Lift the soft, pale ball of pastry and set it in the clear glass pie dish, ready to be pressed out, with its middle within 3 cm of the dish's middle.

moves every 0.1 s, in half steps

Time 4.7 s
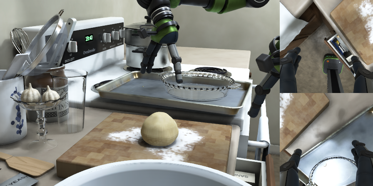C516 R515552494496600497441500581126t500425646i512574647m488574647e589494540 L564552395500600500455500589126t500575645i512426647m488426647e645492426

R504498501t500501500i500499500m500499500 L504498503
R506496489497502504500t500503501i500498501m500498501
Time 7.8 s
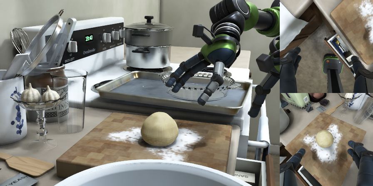C516 R526550437438575474462500592111t500436646i512563647m488563647e618511527 L564552395500600500455500589126t500575645i512426647m488426647e645492426

Re494518497 Le496516497
Re495528495 L504496503e496526497
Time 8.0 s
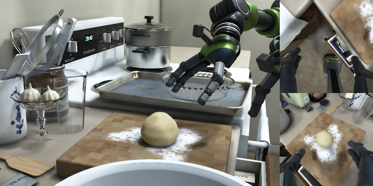C516 R527550437439575474462500592111t500436646i512563647m488563647e618512527 L564552395500600500455500589126t500575645i512426647m488426647e645494426

Re495532495 Le496532497
R502496502e493538495 Le494536497
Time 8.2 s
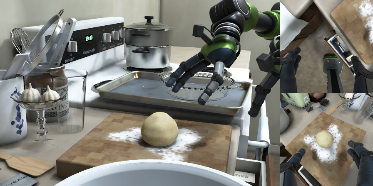C516 R526550437439575474462500592111t500436646i512563647m488563647e617515527 L564552395500600500455500589126t500575645i512426647m488426647e645497426

Re493542495 Le494540497
Re491544492 Le493540495
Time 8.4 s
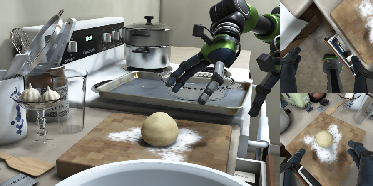C516 R526550437438575474462500592111t500436646i512563647m488563647e617519527 L564552395500600500455500589126t500575645i512426647m488426647e645501426

Re491542492 Le491540494
Re489540492 L502498502e491536494
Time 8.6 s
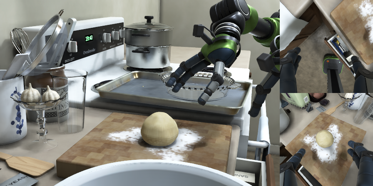C516 R527550437439575474462500592111t500436646i512563647m488563647e617523527 L564552394500600500455500589126t500575645i512426647m488426647e645505426

Re489538492 Le491534494
R500498502e491532492 Le491530494
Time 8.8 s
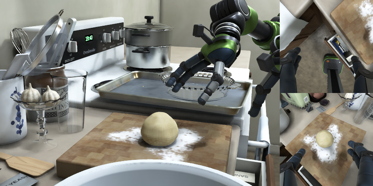C516 R527550437438575474462500592111t500436646i512563647m488563647e616526526 L564552394500600500455500589126t500575645i512426647m488426647e644508426

Re491528492 Le493524495
hold
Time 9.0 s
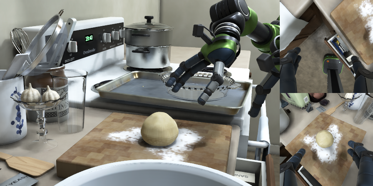C516 R526550437438574474462500592111t500436646i512563647m488563647e616529526 L564552394500600500455500589126t500575645i512426647m488426647e644511426

R502500502e495512495 L502500502e494508497
hold
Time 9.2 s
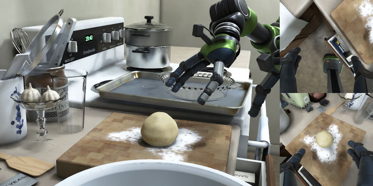C516 R526550437438575474462500592111t500436646i512563647m488563647e615530525 L564552394500600500455500589126t500575645i512426647m488426647e644512425

hold
hold
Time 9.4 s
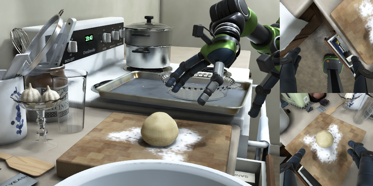C516 R526550437438575474462500592111t500436646i512563647m488563647e615531525 L564552394500600500455500589126t500575645i512426647m488426647e644513425

hold
R491516494
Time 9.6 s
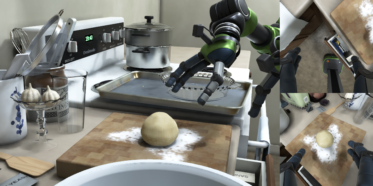C516 R526550437438575474462500592111t500436646i512563647m488563647e615531525 L564552394500600500455500589126t500575645i512426647m488426647e644513425

R476534486
R458560474503500496500t500504501i500498501m500498501
